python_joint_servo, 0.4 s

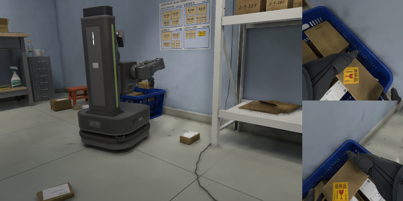R joints 98 1 -101 60 -99 68 -17, 663 78 362, 45 63 -63, 14 -75 -65, 23, tips 58 73 73, 26 106 94, 5 113 100, -17 106 95, -38 90 82. L joints 90 32 -86 67 -91 67 -74, 675 129 362, 8 -77 -63, -48 -58 66, 23, tips 57 -74 72, 26 -105 94, 5 -113 100, -17 -106 95, -38 -90 83. Torso joints 57. Base. Camera -1288 -1008 673, 86 46 -22, 47 -88 -3
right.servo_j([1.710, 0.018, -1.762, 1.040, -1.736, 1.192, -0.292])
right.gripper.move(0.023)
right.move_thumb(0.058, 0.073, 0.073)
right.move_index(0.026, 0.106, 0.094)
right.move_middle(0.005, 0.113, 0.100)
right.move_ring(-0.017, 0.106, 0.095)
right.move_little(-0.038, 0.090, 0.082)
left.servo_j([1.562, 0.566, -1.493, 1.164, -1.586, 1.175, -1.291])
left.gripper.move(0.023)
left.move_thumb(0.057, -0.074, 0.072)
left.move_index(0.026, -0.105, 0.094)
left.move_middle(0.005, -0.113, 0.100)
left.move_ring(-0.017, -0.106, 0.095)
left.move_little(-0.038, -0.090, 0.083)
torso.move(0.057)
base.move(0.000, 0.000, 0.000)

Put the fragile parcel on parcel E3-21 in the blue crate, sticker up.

right.servo_j([1.706, 0.015, -1.757, 1.036, -1.737, 1.178, -0.287])
right.gripper.move(0.020)
right.move_index(0.026, 0.098, 0.099)
right.move_middle(0.005, 0.112, 0.101)
right.move_ring(-0.016, 0.104, 0.097)
right.move_little(-0.036, 0.082, 0.087)
left.servo_j([1.559, 0.563, -1.487, 1.169, -1.578, 1.168, -1.286])
left.gripper.move(0.008)
left.move_thumb(0.058, -0.074, 0.072)
left.move_index(0.025, -0.098, 0.099)
left.move_middle(0.004, -0.112, 0.101)
left.move_ring(-0.016, -0.103, 0.096)
left.move_little(-0.036, -0.084, 0.086)
base.move(0.003, 0.004, 0.000)
